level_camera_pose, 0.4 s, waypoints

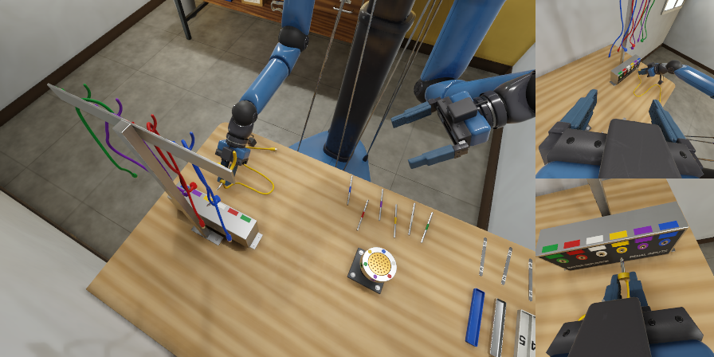R -163 744 412, -34 70 -62, -88 0 48, 18. L 271 435 325, -86 50 -8, -9 0 100, 94. Base. Camera 831, -3 87 49, 100 3 0
R459686353466570438412500548018 L568609331414550492491500600094 B500500500

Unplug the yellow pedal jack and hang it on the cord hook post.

R473650345465568435412500548000 L567609331414550492491500600094
